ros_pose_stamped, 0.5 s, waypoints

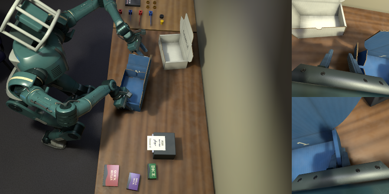R 541 -108 29, 56 -1 -83, -2 -100 0, 9. L 551 224 107, 62 -3 -78, -3 -100 2, 46. Base. Camera 679 -853 1374, -4 52 -85, 98 18 6
right_pose: {position: {x: 0.5414, y: -0.1081, z: 0.0290}, orientation: {x: 0.956, y: -0.009, z: 0.293, w: 0.002}}
right_gripper: {position: 0.0093}
left_pose: {position: {x: 0.5509, y: 0.2236, z: 0.1068}, orientation: {x: 0.945, y: -0.013, z: 0.328, w: 0.012}}
left_gripper: {position: 0.0464}
base: {forward: 0.0000, left: 0.0000, turn_left: 0.000}

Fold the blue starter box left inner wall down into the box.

right_pose: {position: {x: 0.5414, y: -0.1081, z: 0.0287}, orientation: {x: 0.956, y: -0.009, z: 0.293, w: 0.003}}
right_gripper: {position: 0.0079}
left_pose: {position: {x: 0.5542, y: 0.1550, z: 0.1284}, orientation: {x: 0.946, y: -0.039, z: 0.307, w: 0.098}}
left_gripper: {position: 0.0654}
base: {forward: 0.0003, left: 0.0001, turn_left: 0.000}
